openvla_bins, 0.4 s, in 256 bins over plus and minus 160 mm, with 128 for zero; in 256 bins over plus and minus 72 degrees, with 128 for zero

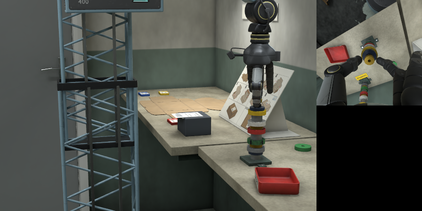R 323 -26 1549, 1 98 20, 29 -19 94, 40, tips 0 -32 176, 30 119 162, 0 30 178, -30 117 163. Base. Camera 511, -1 -98 -20

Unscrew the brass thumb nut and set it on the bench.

128 129 128 129 205 144 67 128 128 128 128 130 127 128 128 128 128 132 123 128 128 128
